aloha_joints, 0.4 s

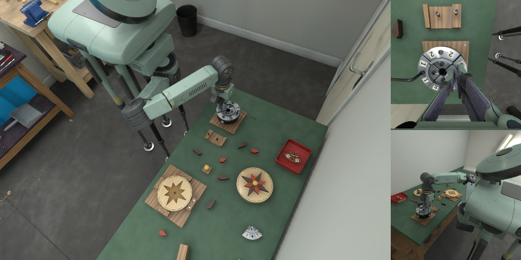R joints 73 113 -63 130 -55 93 155, 535 10 102, 0 0 -100, -100 1 0, 6. Torso joints 571. Base. Camera 838 -528 996, -34 35 -87, 84 54 -11
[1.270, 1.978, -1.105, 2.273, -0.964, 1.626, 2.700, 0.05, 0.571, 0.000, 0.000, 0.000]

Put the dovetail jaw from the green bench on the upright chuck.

[1.281, 1.972, -1.104, 2.280, -0.968, 1.625, 2.694, 0.00, 0.570, 0.000, 0.000, 0.000]
